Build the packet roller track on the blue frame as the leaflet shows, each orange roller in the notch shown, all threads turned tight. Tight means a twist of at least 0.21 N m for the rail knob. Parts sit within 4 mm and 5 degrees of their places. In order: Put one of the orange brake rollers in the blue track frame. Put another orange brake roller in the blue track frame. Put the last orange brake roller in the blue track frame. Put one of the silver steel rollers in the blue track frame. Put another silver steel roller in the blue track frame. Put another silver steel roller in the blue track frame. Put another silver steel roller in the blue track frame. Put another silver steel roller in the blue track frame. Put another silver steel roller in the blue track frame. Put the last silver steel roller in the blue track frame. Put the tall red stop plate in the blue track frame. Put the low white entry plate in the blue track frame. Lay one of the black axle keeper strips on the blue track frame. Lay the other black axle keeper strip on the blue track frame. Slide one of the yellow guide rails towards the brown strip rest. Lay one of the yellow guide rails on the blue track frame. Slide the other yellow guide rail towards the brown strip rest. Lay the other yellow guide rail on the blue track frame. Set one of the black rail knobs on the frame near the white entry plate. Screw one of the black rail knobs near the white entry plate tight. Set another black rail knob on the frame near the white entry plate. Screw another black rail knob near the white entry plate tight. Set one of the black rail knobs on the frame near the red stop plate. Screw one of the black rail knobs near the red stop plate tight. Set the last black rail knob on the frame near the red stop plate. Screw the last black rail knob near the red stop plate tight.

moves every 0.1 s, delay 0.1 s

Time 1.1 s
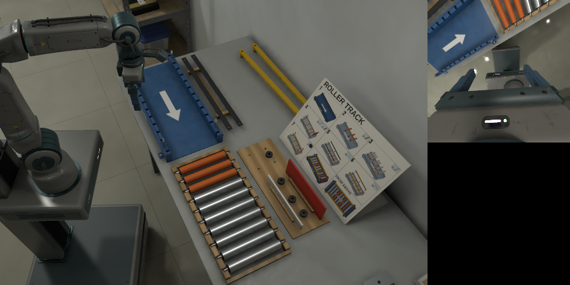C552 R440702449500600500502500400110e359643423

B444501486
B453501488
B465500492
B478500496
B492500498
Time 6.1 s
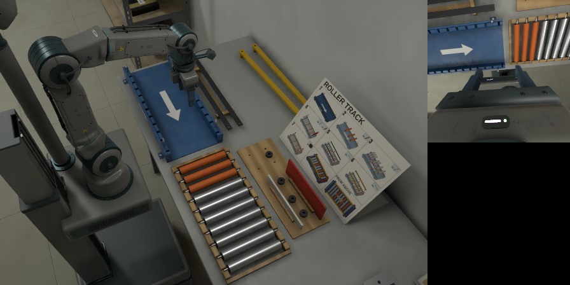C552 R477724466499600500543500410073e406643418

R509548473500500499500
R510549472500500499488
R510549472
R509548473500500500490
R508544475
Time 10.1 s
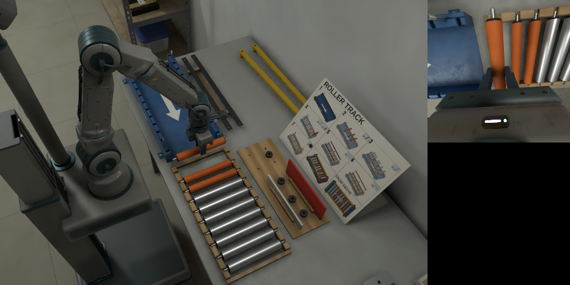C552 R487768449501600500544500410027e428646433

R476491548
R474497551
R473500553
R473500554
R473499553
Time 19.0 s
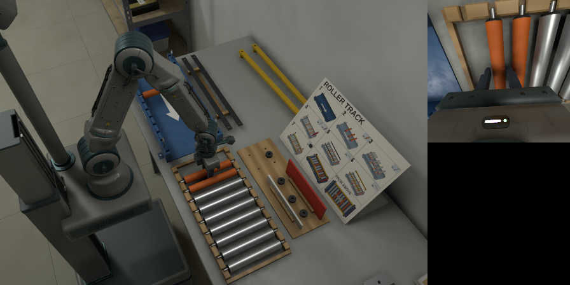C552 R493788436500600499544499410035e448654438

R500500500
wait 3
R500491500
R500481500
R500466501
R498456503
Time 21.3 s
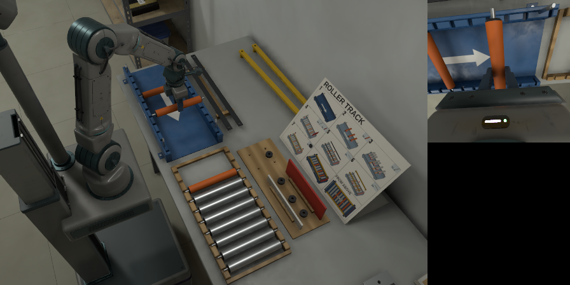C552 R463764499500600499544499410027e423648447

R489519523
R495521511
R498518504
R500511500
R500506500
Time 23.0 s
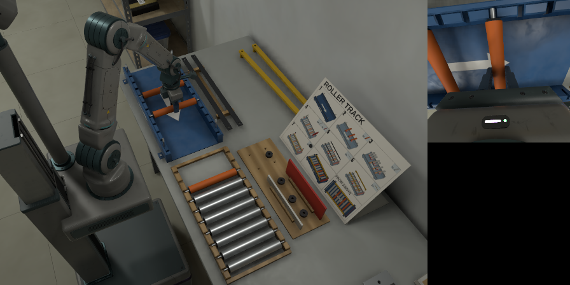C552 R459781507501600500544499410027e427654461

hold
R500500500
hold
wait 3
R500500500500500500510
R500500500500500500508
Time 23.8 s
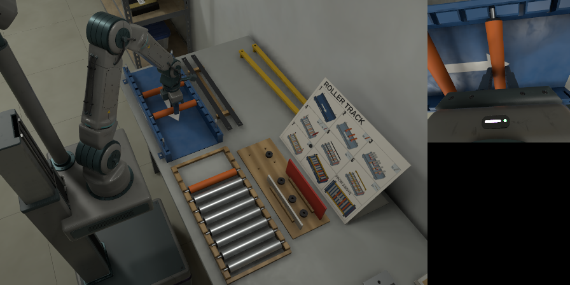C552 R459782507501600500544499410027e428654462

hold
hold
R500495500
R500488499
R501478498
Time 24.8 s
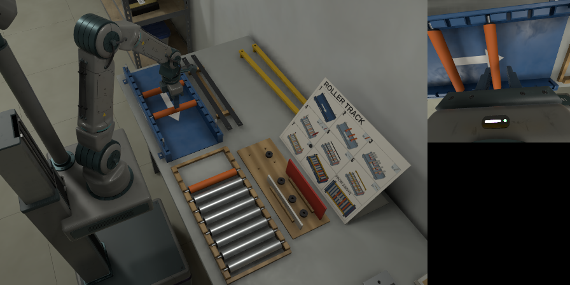C552 R460768503501600500544500410035e423649450

R521497451
R523500448
R523500448
R523500448
R522500447
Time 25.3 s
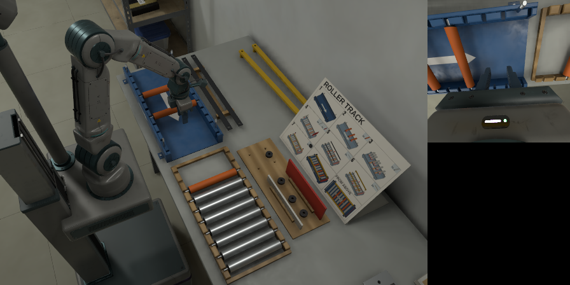C552 R471765479500600500544500410035e422645438

R522500447
R522500447
R523500448
R523500448
R523500448
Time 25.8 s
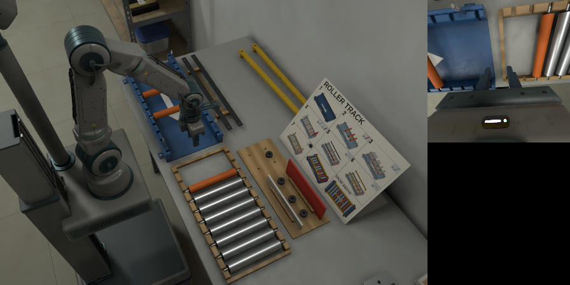C552 R483765449500600500544500410035e424645430

R521500450
R519500453
R516500462
R512500474
R507500485
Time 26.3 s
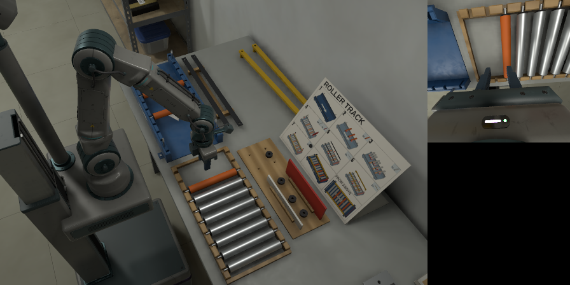C552 R492765428500600500544500410035e428645428

R504500492
hold
hold
R500500500
hold
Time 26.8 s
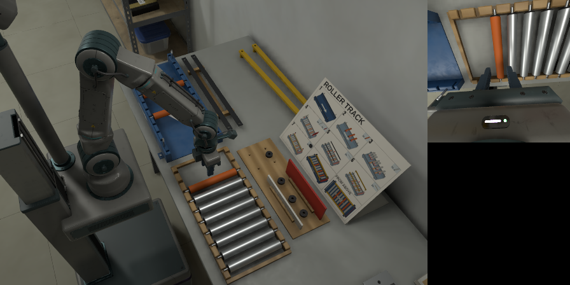C552 R494765424500600500544500410035e430646428

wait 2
R503507501
R506515503
R509527504
R510535504
R508538503
R505535503
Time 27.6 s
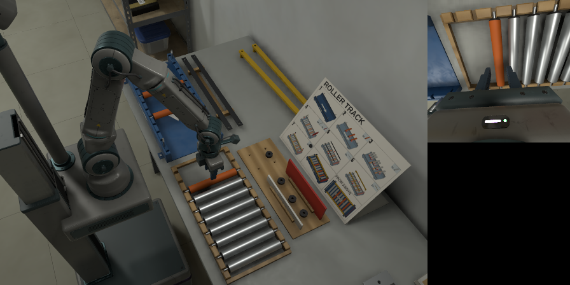C552 R497775425500600500544500410035e440649432

R502528501
R501521500
R500511500
hold
hold
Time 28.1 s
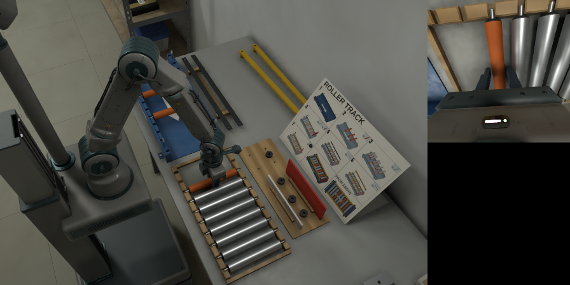C552 R498788425500600499544500410035e452655435

R500500500500500500479
hold
hold
hold
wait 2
R500492500
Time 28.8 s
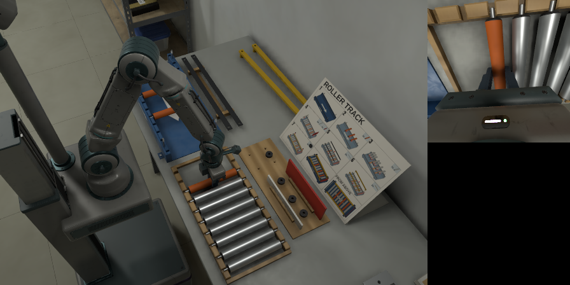C552 R498788425500600500544500410027e452655434

R500482500
R500468501
R499458502
R496455508
R491459517
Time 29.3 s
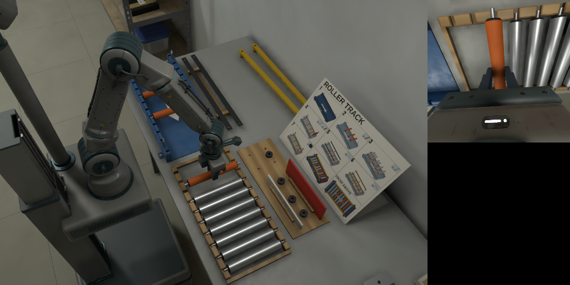C552 R498772427500600500544500410027e438648432

R486470529
R481480539
R477491546
R475497550
R474500552
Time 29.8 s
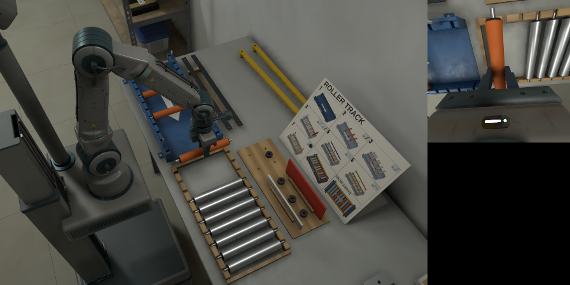C552 R489763444500600499544499410027e426645430

R474499553
R473499552
R474499552
R474500551
R476501549
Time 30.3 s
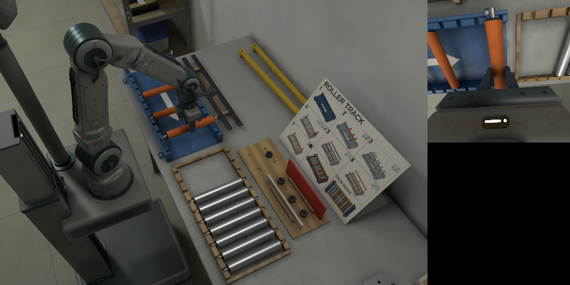C552 R476763471500600499544499410027e422645434

R480505541
R485511531
R491523519e507507524
R495532509
R498533503
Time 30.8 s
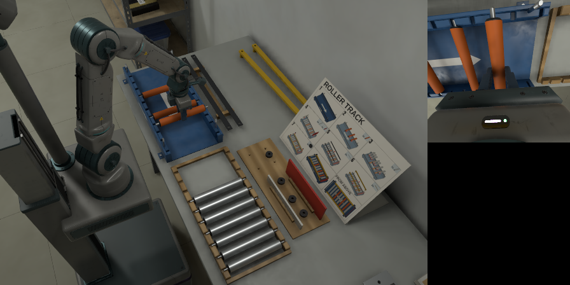C552 R468770487500600499544499410027e424647443

R501527500
R501519499
R500513499
R500507500
R500503500
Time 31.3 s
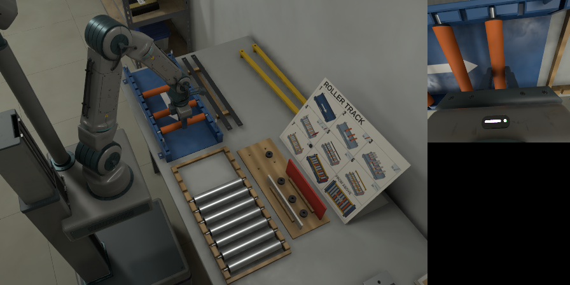C552 R468782487500600499544499410027e430651453

hold
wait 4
R500500500500500500510
R500500500500500500508
hold
hold
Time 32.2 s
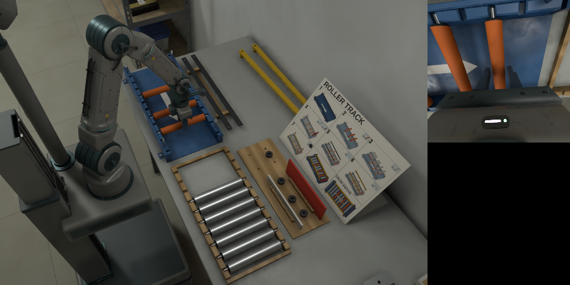C552 R468782487500600500544499410035e430651453

R500496500
R500488500
R500477498
R501468495
R504466489
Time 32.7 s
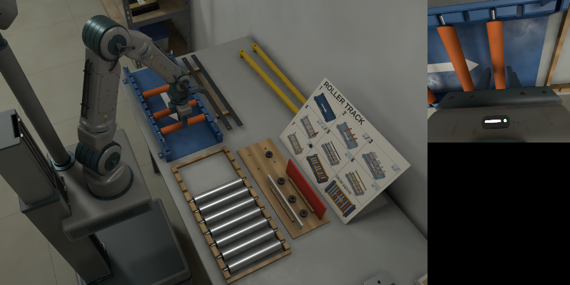C552 R468778487500600500544499410035e428650450

R509471480
R514481468
R518491457
R520498450
R522500448
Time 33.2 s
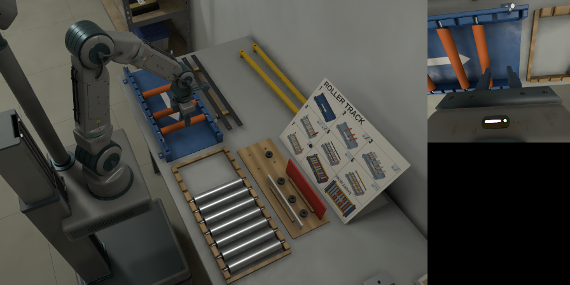C552 R473765475500600500544500410035e422645437

R522500447
R522500447
R522500447
R522500447
R522500447
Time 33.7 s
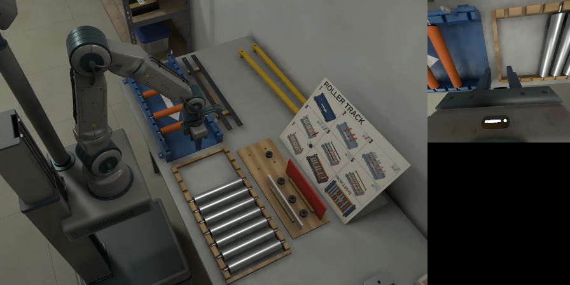C552 R484765448500600500544500410035e424645430

R522500447
R521500449
R520500453
R516500461
R511500473
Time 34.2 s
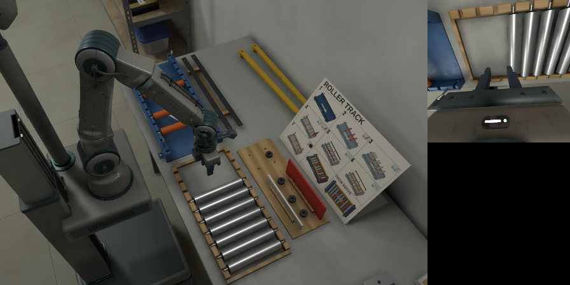C552 R495765422500600500544500410035e431646428

R506500485
R503500492
R502500496
hold
hold
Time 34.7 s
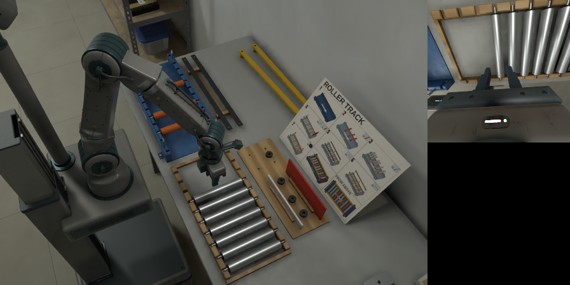C552 R498765413500600500544500410035e434647427

hold
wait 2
R503506502
R507515503
R511527505
R512534505
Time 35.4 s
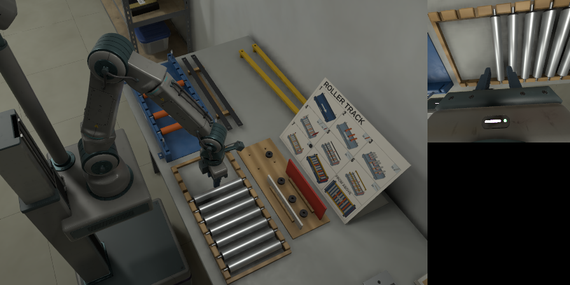C552 R500771415500600500544500410035e441649429

R509537504
R505535502
R502529501
R500521500
R500511500
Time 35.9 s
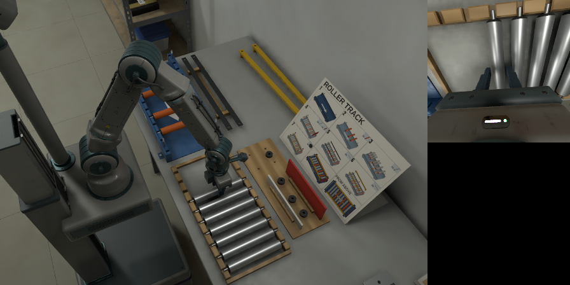C552 R503786416500600499544500410035e453655432

R500504500
hold
R500500500500500500479
hold
hold
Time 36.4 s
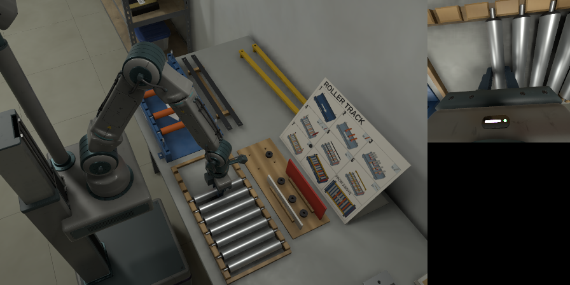C552 R503788416500600500544500410027e456656431

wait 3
R500491500
R500481500
R500467501e474486503
R498457503
R495454509
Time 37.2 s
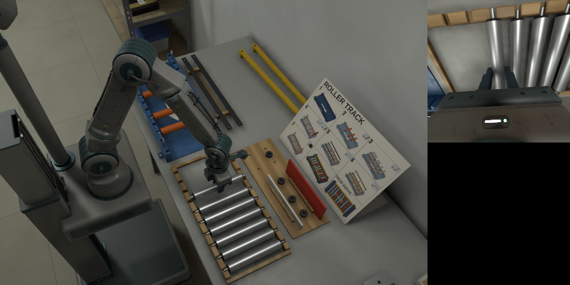C552 R503779416500600500544500410027e450653432

R491459517
R485471530
R480482541
R476492548
R475497552
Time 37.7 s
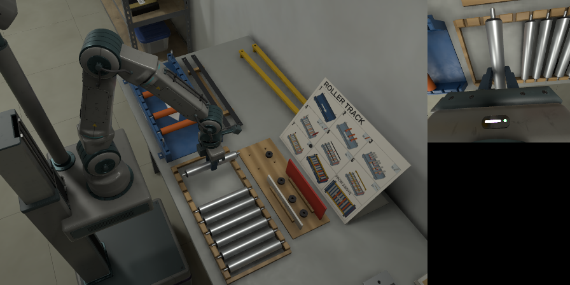C552 R496763430500600499544499410027e431646430

R474500553
R474499553
R474499553
R474499553
R474500553
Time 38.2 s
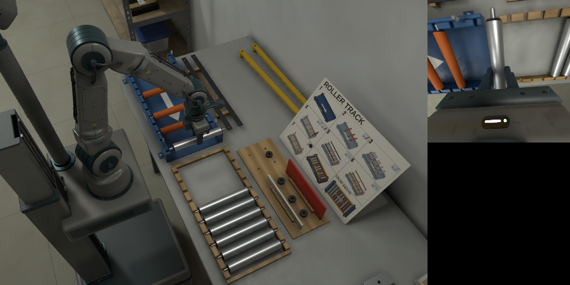C552 R483763457500600499544499410027e423645432

R474499553
R474499553
R474499553
R473500553
R474499553
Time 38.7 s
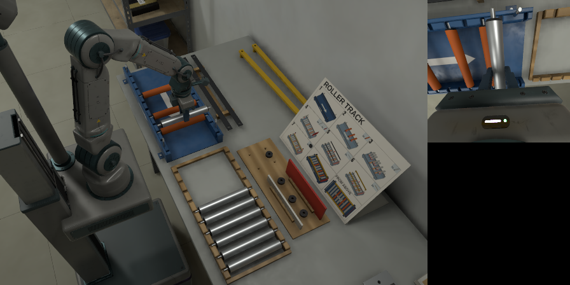C552 R470763484500600499544499410027e422645438

R474499553
R474499553
R474500553e496508529
R474500553
R474499553
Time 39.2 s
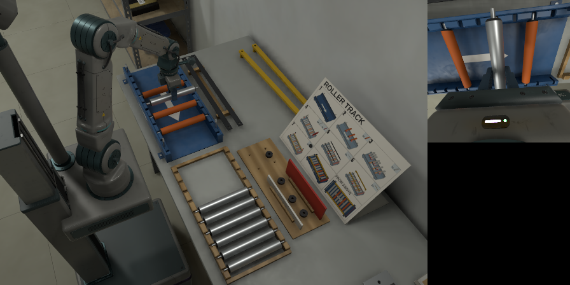C552 R457763511500600499544499410027e421649451

R474499553
R474499552
R473499552
R474499553
R474500553
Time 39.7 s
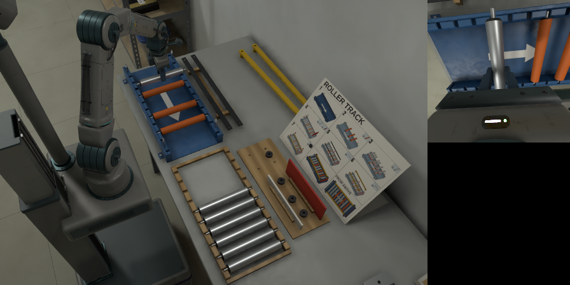C552 R444763538500600499544499410027e419655467

R475500552
R475500549
R479504542
R484511533
R490522520
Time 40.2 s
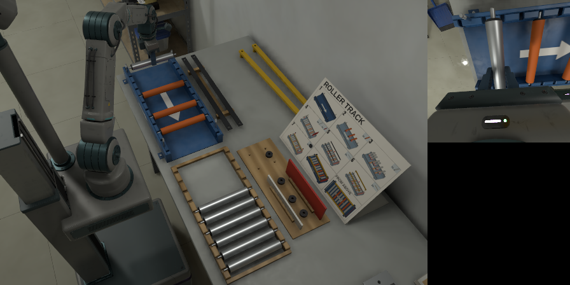C552 R432765563501600499544499410027e416667484

R495531510
R499533503
R500528500
R500520499
R500513499
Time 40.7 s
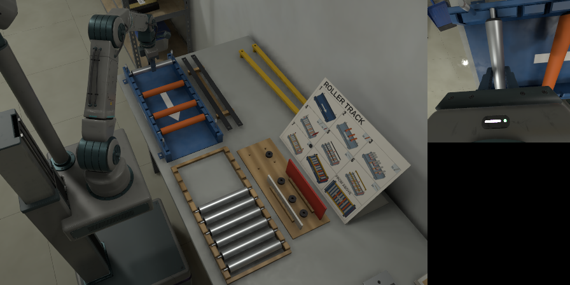C552 R430779567501600499544499410027e415675492

R500507500
R500503500
hold
hold
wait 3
R500500500500500500510
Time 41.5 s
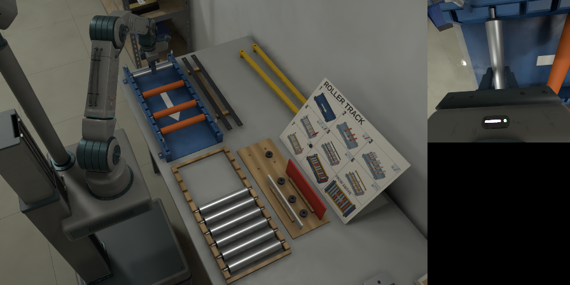C552 R430782567501600500544499410027e416676494

R500500500500500500508
hold
hold
R501495499
R500487499
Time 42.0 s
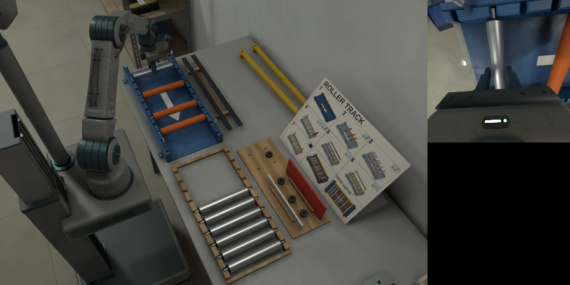C552 R430782567501600500544499410035e416676494

R501476498
R502467496
R506465488
R511471477
R516482465
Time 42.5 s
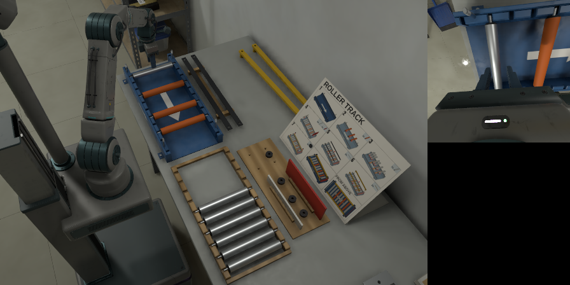C552 R432768562501600500544499410035e416668485

R521492455
R523498449500500500500
R525499447
R524500447
R524500446
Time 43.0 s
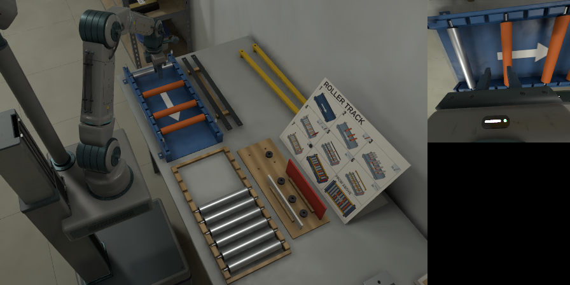C552 R442765540501600500544500410035e419658472

R524500446
R525499446
R525500447
R525500447
R524500447
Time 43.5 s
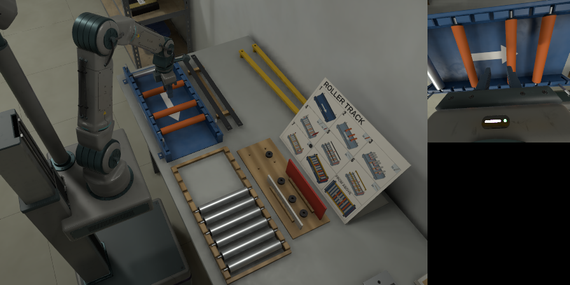C552 R454766513500600500544500410035e421650455

R524500446
R524500446
R525500446
R524499447
R525500447
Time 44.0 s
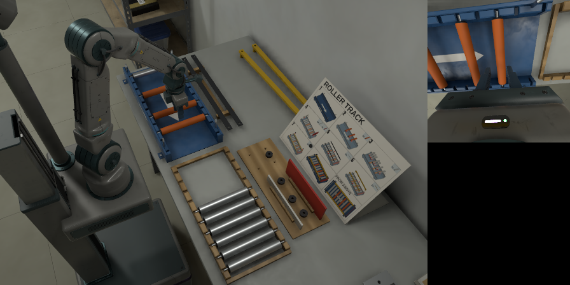C552 R467765485500600500544500410035e421646441

R524500447
R524500446
R524500446
R525500446
R525500447
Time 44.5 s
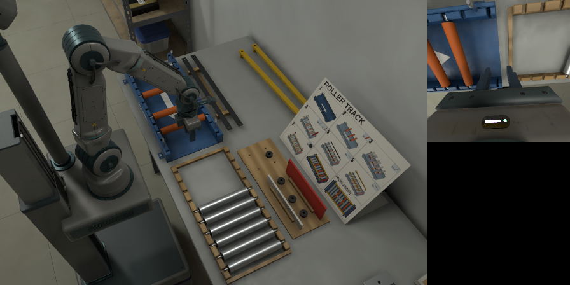C552 R478765458500600500544500410035e421644432

R525500447
R525500447
R525500447
R524500446
R524500446e521505501
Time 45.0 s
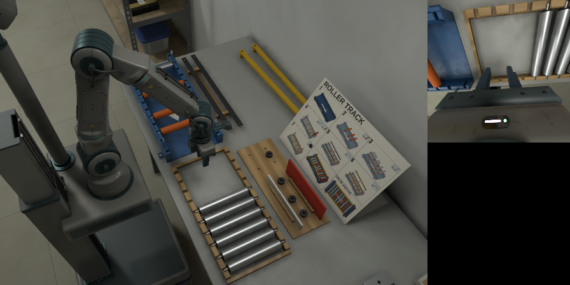C552 R491765430500600500544500410035e427645429

R524500448
R522500453
R518500461
R512500473
R507500484499500500500
